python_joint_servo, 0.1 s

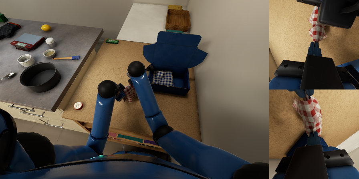R joints -34 26 103 -11 -109 -109, 547 54 161, 38 4 -93, 62 73 28, 2. L joints -14 1 137 -3 -110 -31, 462 133 160, 48 -7 -87, -61 -74 -28, 2. Torso joints 639. Base. Head 7 56. Camera 101 9 753, 55 7 -83, 12 -99 0
right.servo_j([-0.596, 0.462, 1.799, -0.189, -1.908, -1.902])
right.gripper.move(0.002)
left.servo_j([-0.241, 0.024, 2.399, -0.053, -1.916, -0.543])
left.gripper.move(0.002)
torso.move(0.639)
base.move(0.000, 0.000, 0.000)
head.move(0.120, 0.979)

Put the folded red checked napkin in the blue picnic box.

right.servo_j([-0.567, 0.426, 1.861, -0.186, -1.914, -1.819])
right.gripper.move(0.000)
left.servo_j([-0.268, 0.048, 2.379, -0.062, -1.910, -0.649])
left.gripper.move(0.000)
